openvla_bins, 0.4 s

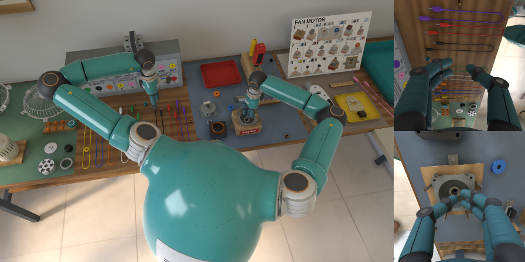R 237 -81 1201, 0 50 86, -16 -85 50, 4, tips 0 -11 145, 12 10 147, -12 10 147. L -179 -124 1092, 0 54 84, 16 83 -53, 25, tips 0 22 146, 12 -21 147, -12 -20 147. Base. Camera 1068, -1 -52 -85

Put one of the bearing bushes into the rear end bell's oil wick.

128 132 124 128 128 128 38 128 122 128 128 133 128 128 134 128 128 128 128 128 128 128 50 128 128 128 128 128 128 128 128 128 128 128 128
